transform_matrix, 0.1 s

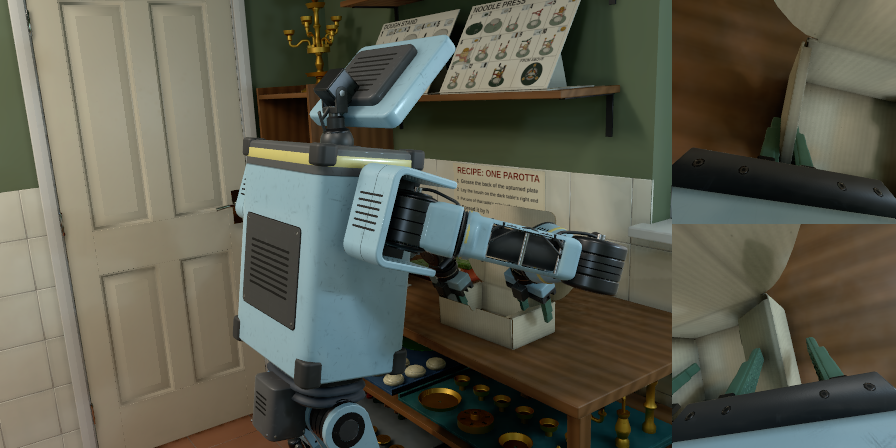R 479 -133 80, 44 18 -88, 4 -98 -18, 61. L 467 114 26, 44 2 -90, 4 -100 0, 11. Base. Camera -679 -1137 650, 50 84 -21, 85 -53 -7
right matrix: 0.899 0.042 0.436 0.479 -0.040 -0.984 0.176 -0.133 0.436 -0.175 -0.883 0.080; gripper: 0.061
left matrix: 0.898 0.044 0.437 0.467 0.038 -0.999 0.023 0.114 0.438 -0.004 -0.899 0.026; gripper: 0.011
base: 0.000 0.000 0.000

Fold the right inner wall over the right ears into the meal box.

right matrix: 0.903 0.049 0.427 0.479 -0.009 -0.991 0.133 -0.126 0.430 -0.124 -0.894 0.065
left matrix: 0.898 0.045 0.439 0.467 0.038 -0.999 0.025 0.115 0.439 -0.006 -0.898 0.022; gripper: 0.009
